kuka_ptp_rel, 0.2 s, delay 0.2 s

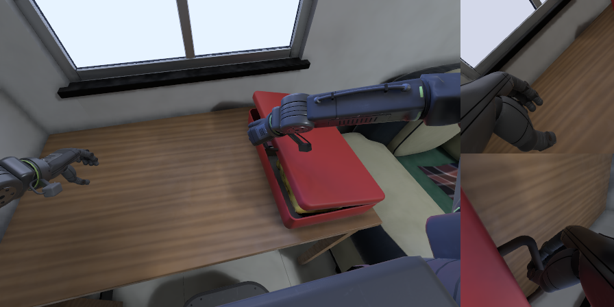R joints 103 55 -122 119 56 -43 -27, 520 -205 160, 61 -38 -70, 5 90 -44, 0, tips 13 37 102, 17 44 104, 4 48 105, -11 50 102, -23 45 92. L joints 29 79 -41 123 53 -42 37, 485 282 173, 15 -13 -98, -95 25 -18, 39, tips 12 -13 105, 18 -65 105, 3 -65 106, -11 -65 102, -23 -67 92. Torso joints 716. Base. Head -12 52. Camera 128 -17 619, 60 -13 -79, -21 -98 0

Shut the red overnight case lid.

R: PTP_REL {A1 -2.18, A2 -1.18, A3 -0.02, A4 -1.41, A5 -1.80, A6 0.62, A7 0.79}
R: SET_little({little_x -0.1, little_y -1.0, little_z 0.0})
L: GRIP(39.3)
